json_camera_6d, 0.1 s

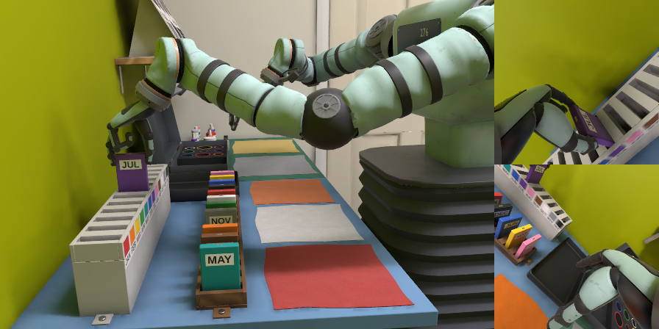R 15 -100 1055, 3 97 25, -100 5 -4, 81, tips 13 -10 103, 18 89 104, 3 90 105. L -217 -9 761, 3 97 26, 100 -4 4, 33, tips 13 -8 105, 13 -71 106, 5 -38 52. Base. Camera 345, -3 -97 -25
{"right": {"position": [0.015, -0.100, 1.055], "rotation": [0.054, 0.245, -0.968, -0.998, 0.046, -0.044], "gripper": 0.081, "thumb": [0.013, -0.010, 0.103], "index": [0.018, 0.089, 0.104], "middle": [0.003, 0.090, 0.105]}, "left": {"position": [-0.217, -0.009, 0.761], "rotation": [-0.051, -0.255, 0.965, 0.998, -0.038, 0.043], "gripper": 0.033, "thumb": [0.013, -0.008, 0.105], "index": [0.013, -0.071, 0.106], "middle": [0.005, -0.038, 0.052]}, "base": [0.000, 0.000, 0.000]}

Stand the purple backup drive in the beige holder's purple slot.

{"right": {"position": [0.015, -0.100, 1.055], "rotation": [0.054, 0.245, -0.968, -0.998, 0.046, -0.044], "gripper": 0.081, "thumb": [0.013, -0.010, 0.103], "index": [0.018, 0.089, 0.104], "middle": [0.003, 0.090, 0.105]}, "left": {"position": [-0.216, -0.003, 0.762], "rotation": [-0.051, -0.255, 0.966, 0.998, -0.038, 0.043], "gripper": 0.018, "thumb": [0.014, -0.028, 0.102], "index": [0.015, -0.050, 0.103], "middle": [0.005, -0.038, 0.052]}, "base": [0.000, 0.000, 0.000]}
